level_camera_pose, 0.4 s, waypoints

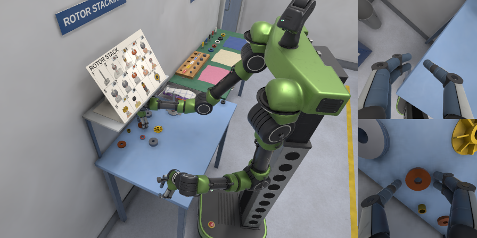R -222 1136 1110, -2 100 -4, 56 -2 -83, 66, tips 0 -42 146, 12 40 147, -12 41 147. L -55 1046 576, -47 88 4, -13 -12 98, 24, tips 0 21 146, 12 -20 147, -12 -20 146. Base. Camera 1153, 2 70 71, 100 -2 0
R444784528498600496556498417066t500500500i500500500m500500500 L486762394453588504487488598024t500500500i500500500m500500500 B500500500

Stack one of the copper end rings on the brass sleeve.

R445784527501600500556499417050t500511498i500491499m500491499 Lm500501500
